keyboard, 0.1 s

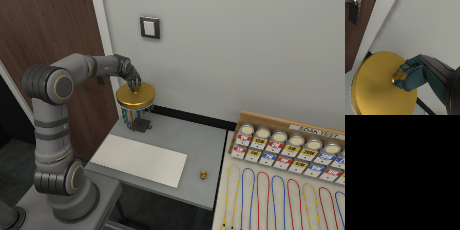R -168 599 801, 0 100 0, 30 0 95, 20, tips 13 23 104, 20 55 105, 3 56 105. Base. Camera 847, 1 69 72, 100 -1 0

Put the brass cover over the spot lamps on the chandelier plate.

> a1 f1 x15 middle 1 -1 -1
